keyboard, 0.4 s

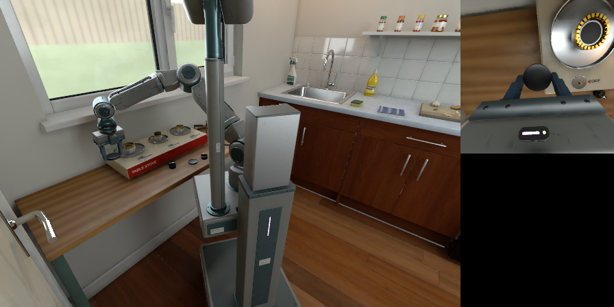R -518 480 859, -14 99 10, 65 1 76, 58. Base. Camera 605, 0 48 88, 100 0 0

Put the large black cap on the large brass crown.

> d9 r25 w96 x8
